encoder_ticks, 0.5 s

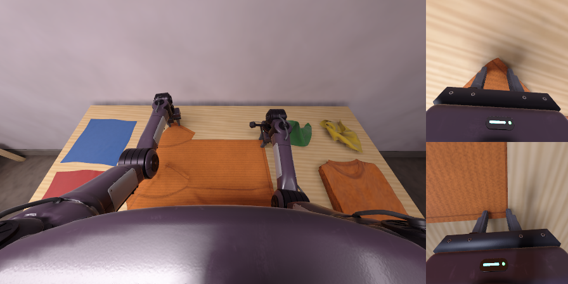R joints 18 2 7 76 -8 -94 -90, 544 -275 818, 0 0 -100, 100 0 0, 40. L joints 44 -1 2 39 8 -76 1, 670 235 818, 10 0 -99, 17 -99 2, 45. Torso joints 801. Base. Head 0 58. Camera 126 0 1497, 52 0 -85, 0 -100 0
2255,2069,2133,2911,1957,976,1029,40,2544,2038,2072,2487,2143,1185,2055,45,801,0,0,2048,2048,2709

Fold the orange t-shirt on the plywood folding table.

2258,2070,2132,2898,1956,987,1030,34,2552,2037,2073,2465,2141,1199,2057,37,800,0,0,2048,2048,2709
